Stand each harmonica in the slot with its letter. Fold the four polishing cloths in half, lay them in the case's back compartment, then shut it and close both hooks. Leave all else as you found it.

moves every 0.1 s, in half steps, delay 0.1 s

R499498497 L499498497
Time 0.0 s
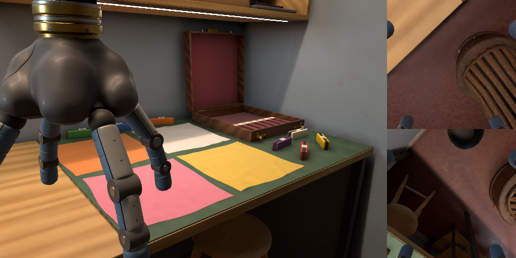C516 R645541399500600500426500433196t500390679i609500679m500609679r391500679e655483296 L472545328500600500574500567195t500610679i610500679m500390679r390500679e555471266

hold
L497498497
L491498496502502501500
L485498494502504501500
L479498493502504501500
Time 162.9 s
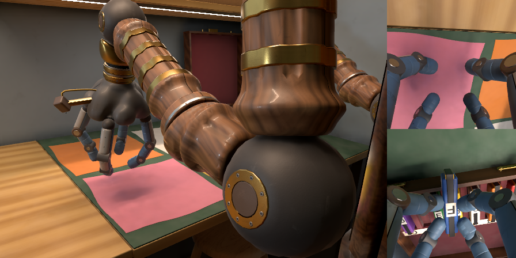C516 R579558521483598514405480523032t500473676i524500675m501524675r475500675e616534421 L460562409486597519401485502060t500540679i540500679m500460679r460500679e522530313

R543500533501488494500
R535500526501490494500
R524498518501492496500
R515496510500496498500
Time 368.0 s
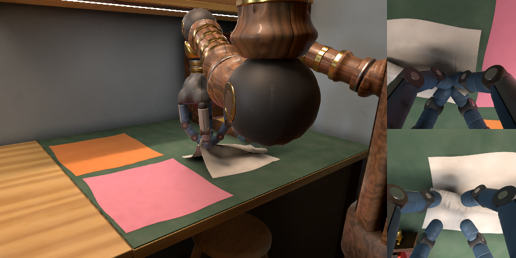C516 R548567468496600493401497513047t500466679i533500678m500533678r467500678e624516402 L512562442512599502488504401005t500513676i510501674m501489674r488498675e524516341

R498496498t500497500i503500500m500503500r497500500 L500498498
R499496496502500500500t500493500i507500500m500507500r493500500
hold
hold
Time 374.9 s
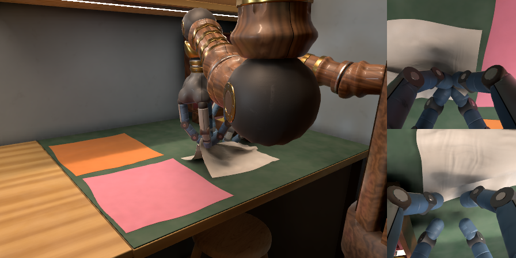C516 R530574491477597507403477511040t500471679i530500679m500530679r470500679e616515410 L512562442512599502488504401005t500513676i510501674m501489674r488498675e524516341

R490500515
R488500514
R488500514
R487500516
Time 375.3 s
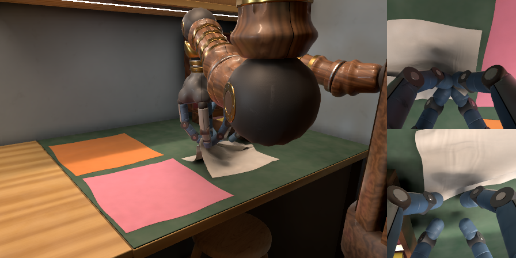C516 R527574495477597507403477511040t500470679i530500679m500530679r470500679e613515412 L512562442512599502488504401005t500513676i510501674m501489674r488498675e524516341

R485500516 Lr506502497
R485498516
R488498514
R490498515
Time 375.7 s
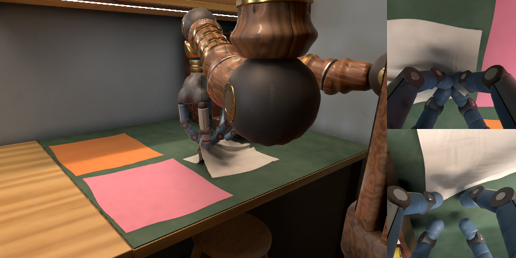C516 R524574498477597507403477511041t500469679i530500679m500530679r470500679e610514416 L512562442512599502488504401005t500513676i510501674m501489674r488498675e524516341

R490498513
R490500511
R491500509
R493500507
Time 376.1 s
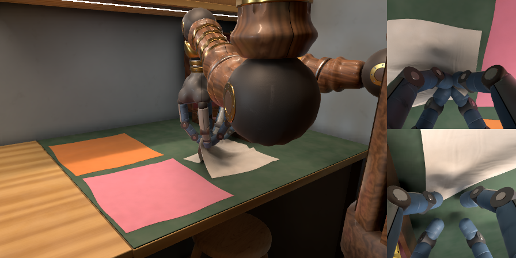C516 R522574501477597507403477511041t500469679i530500679m500530679r470500679e607514418 L512562442512599502488504401005t500513676i510501674m501489674r488498675e524516341

R495500505
R497500504
hold
hold
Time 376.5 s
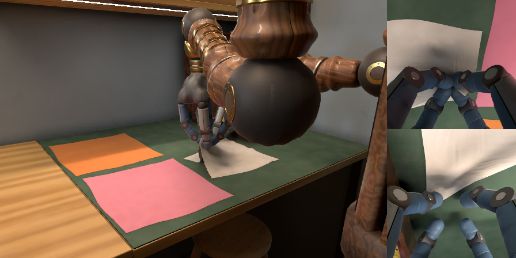C516 R521574503477597507403476511041t500470679i530500679m500530679r470500679e606513420 L512562442512599502488504401005t500513676i510501674m501489674r488498675e524516341

Rt500500499
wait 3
R500498498t500500501
R500496498
R503490496 L500500500
R503486494
R505484493 L498500502
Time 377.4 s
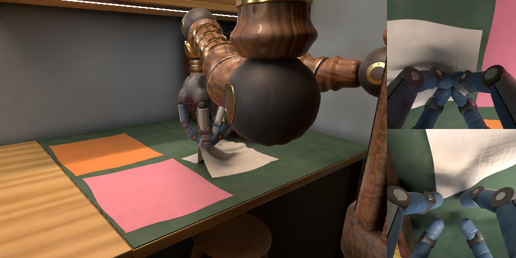C516 R521573503477597507403476510041t500470679i530500679m500530679r470500679e606513420 L512562442512599502488504401005t500513676i510501674m501489674r488498675e524516341

R508480489 L497502504
R513482482498498498500 L497502504
R516486472t500499500i502500500m500502500r498500500 L495504503
R522492463499500496500 L495504505
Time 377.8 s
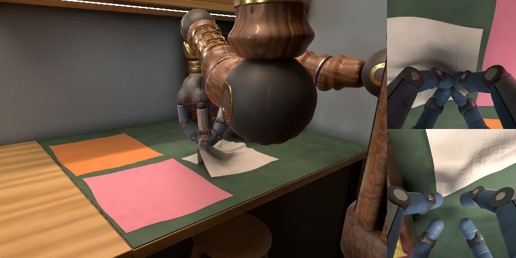C516 R522569500477597506403477510041t500470679i530500679m500530679r470500679e607514418 L512563443512599502488504401005t500513676i510501674m501489674r488498675e524516342

R527494458499500496500t500498500i502500500m500502500r498500500 L495504507
R529496454497500495500m500502500 L495506507
R530498452497500495500t500498500i502500500m500502500r498500500 L493506507
R530498452497500495500m500502500r498500500 L493506507
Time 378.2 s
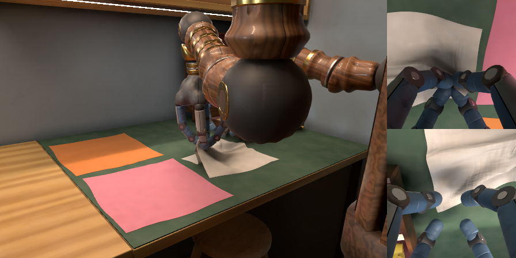C516 R528568491480598505403480510045t500468679i532500679m500532679r468500679e613515412 L510564445512599502488504401005t500513676i510501674m501489674r488498675e523516344

R530500452497500495500t500498500i502500500m500502500r498500500 L495506505
R527498454497500495500t500498500i502500500m500502500r498500500 L495504505
R527498456497500495500t500498500i502500500m500502500r498500500 L495504505
R524500463 L495504503
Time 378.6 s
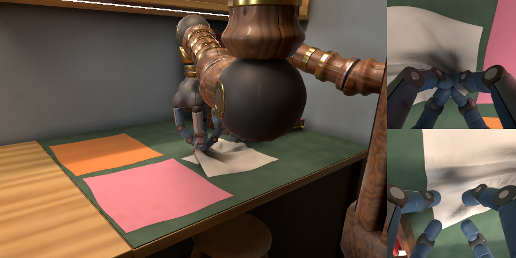C516 R535568481483599503402483511049t500466679i534500679m500534679r466500679e619516406 L509566447512599502488504401005t500513676i510501674m501489674r488498675e522516345

R516500474498500498500 L498504502
R509498483 L498502502
R505498491
L500498500
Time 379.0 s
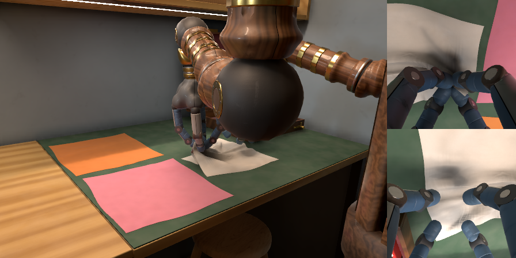C516 R538568475485599502402485511052t500464679i535500679m500536679r465500679e623516402 L508567448512599502488504401005t500513676i510501674m501489674r488498675e521516346

hold
hold
R501500496
R503502494
R503504492498500500500
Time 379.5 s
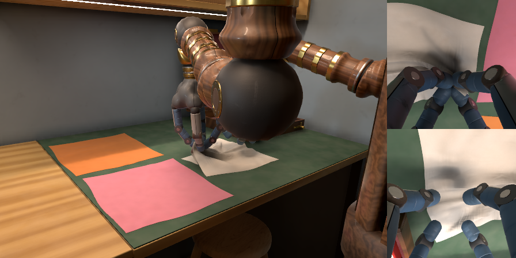C516 R539568474485599502402485511052t500464679i535500679m500536679r465500679e623516402 L508567448512599502488504401005t500513676i510501674m501489674r488498675e521516346

R503506490
R504510488
R504514486498500498500
R504514488
